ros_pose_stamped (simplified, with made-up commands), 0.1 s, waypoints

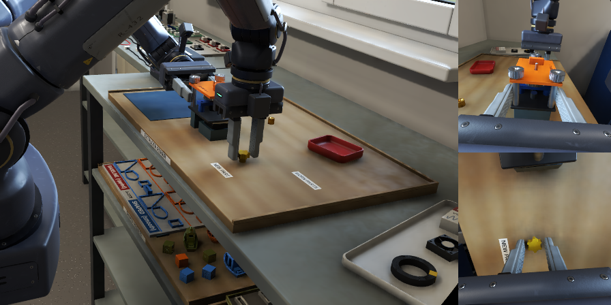R 497 -77 35, 0 0 -100, 100 0 0, 32. L 510 116 81, 0 -99 -13, -100 0 0, 65. Camera 37 -844 405, 45 80 -39, 88 -46 8
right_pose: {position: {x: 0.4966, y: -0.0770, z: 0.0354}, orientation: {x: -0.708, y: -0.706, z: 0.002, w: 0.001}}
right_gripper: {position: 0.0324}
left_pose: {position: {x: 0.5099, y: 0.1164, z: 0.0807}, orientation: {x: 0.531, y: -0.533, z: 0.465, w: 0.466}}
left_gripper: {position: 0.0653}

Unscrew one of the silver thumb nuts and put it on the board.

right_pose: {position: {x: 0.4966, y: -0.0770, z: 0.0477}, orientation: {x: -0.712, y: -0.703, z: -0.001, w: -0.003}}
left_pose: {position: {x: 0.5101, y: 0.1167, z: 0.0788}, orientation: {x: 0.531, y: -0.536, z: 0.462, w: 0.467}}
left_gripper: {position: 0.0554}
